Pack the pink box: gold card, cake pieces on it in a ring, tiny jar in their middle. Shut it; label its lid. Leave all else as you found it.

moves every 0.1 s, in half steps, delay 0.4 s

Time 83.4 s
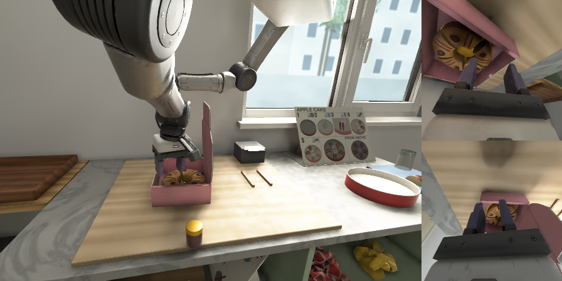C517 R458549444500600500593500537029e533495477 L471565380489599511411495454055e477477305

L576492404495570496500
L570496427500558500500
L550500449500542500500
L526502474500522500500
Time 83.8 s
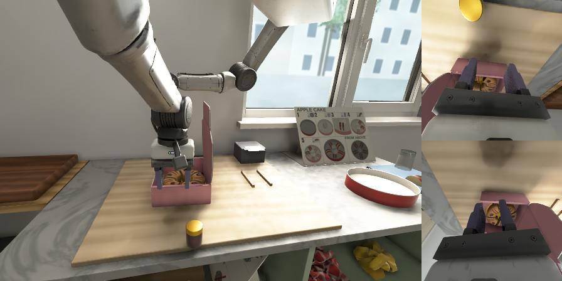C517 R458549444500600500593500537029e533495477 L482562355500600500400500501055e473462295

L508500490
hold
hold
L499530503
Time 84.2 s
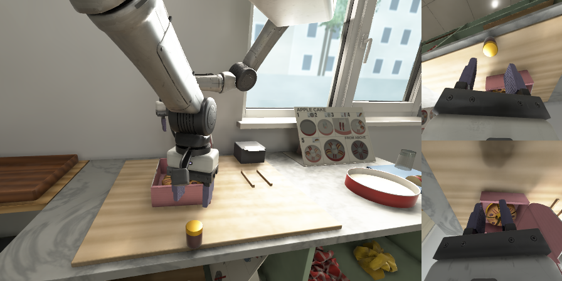C517 R458549444500600500593500537029e533495477 L493562343500600500405500532055e474457290

L499560503500498500494
L500574504
L499568503
L498560501
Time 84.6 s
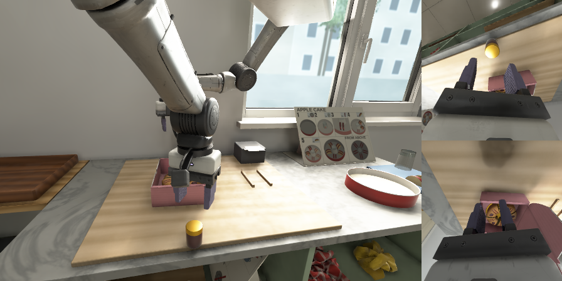C517 R458549444500600500593500537029e533495477 L493564343500600500405500533055e475458291

L500552500e506534525
L502532499
hold
hold
